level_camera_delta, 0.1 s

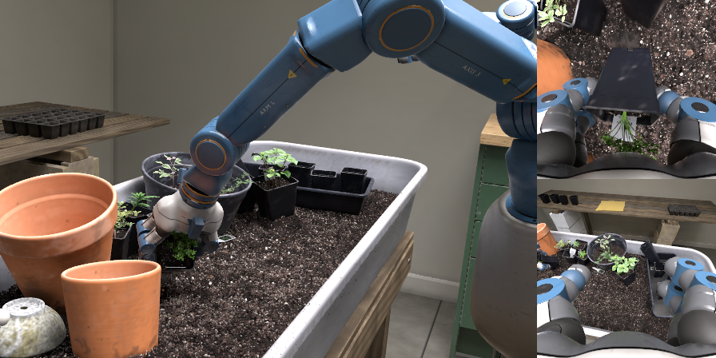R 288 49 1337, -93 31 21, 23 4 97, 78, tips 0 -51 116, 15 49 117, -15 49 117. L -132 370 964, -34 87 35, 89 17 43, 53, tips 0 38 116, 15 -36 117, -15 -39 117. Camera 455, 1 25 97, 100 -6 0

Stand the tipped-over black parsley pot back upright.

R500500500500500500501t500500500i500501500m500500500 L502493508486502496485t500489497i500509498m500509498
